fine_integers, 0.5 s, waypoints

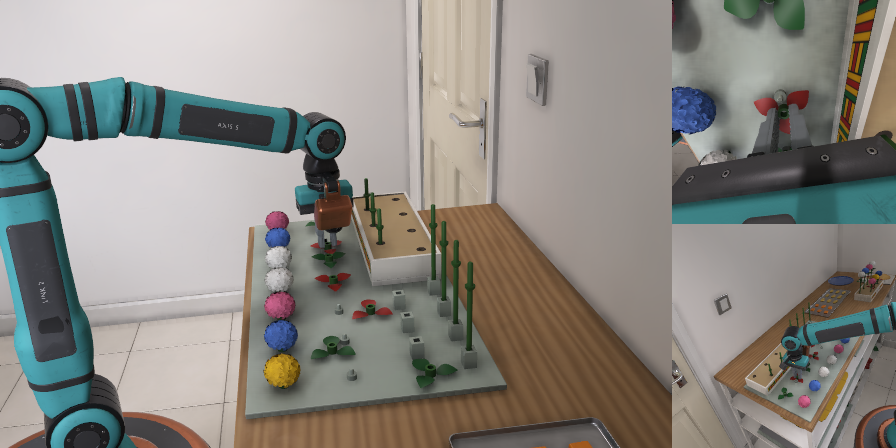R 560 204 31, 0 0 -100, 98 20 0, 15. Camera 572 -1054 595, 1 92 -39, 100 -3 -7
55976,20354,3121,-19838,-24331,25,1470

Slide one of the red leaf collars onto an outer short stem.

56737,21023,9399,-19841,-24335,-2,1070
